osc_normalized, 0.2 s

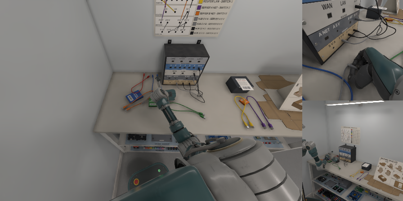R 546 -336 -3, 53 -13 -84, -22 -98 1, 0, tips 18 38 105, 18 61 107, 6 44 72, -10 40 64, -21 39 57. Base. Camera 119 -30 633, 53 -21 -82, -37 -93 0

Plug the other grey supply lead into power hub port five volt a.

[0.000, 0.000, 0.000, 0.000, 0.000, 0.000, 1.00, 0.000, 0.000, 0.000, 0.001, -0.007, -0.003, 0.000, 0.000, -0.016, 0.000, -0.001, -0.015, -0.001, 0.002, -0.006, 0.000, 0.000, 0.000]
